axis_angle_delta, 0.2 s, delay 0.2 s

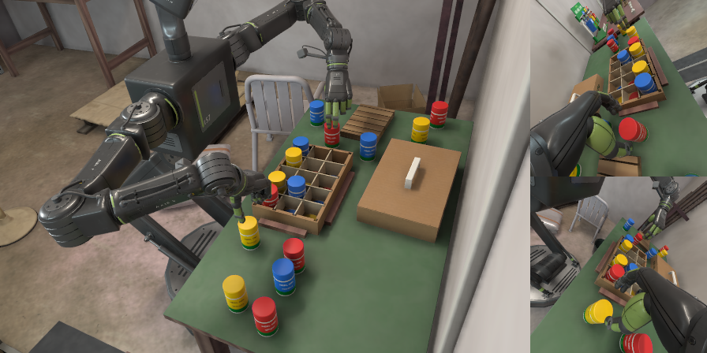R 335 -258 117, 0 0 -100, 4 100 0, 55, tips 15 11 125, 24 82 125, 6 82 125, -10 40 66, -21 39 59. L 386 180 105, 0 0 -100, -34 94 0, 62, tips 15 -8 124, 24 -85 125, 6 -85 125, -10 -41 66, -22 -39 59. Base. Camera 750 -857 821, -39 65 -65, 89 44 -10

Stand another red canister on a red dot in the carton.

right position: 0.0 0.0 0.0; gripper: 5.5; thumb: 0.0 0.0 0.0; index: 0.0 0.0 0.0; middle: 0.0 0.0 0.0; ring: 0.0 0.0 0.0; little: 0.0 0.0 0.0
left position: -0.1 0.2 -1.3; rotation: 0.17 -0.98 -0.08 0.5; gripper: 5.4; thumb: 0.1 -0.8 0.0; index: 0.0 0.4 0.0; middle: 0.0 0.4 0.0; ring: 0.0 0.0 0.0; little: 0.1 0.0 -0.1
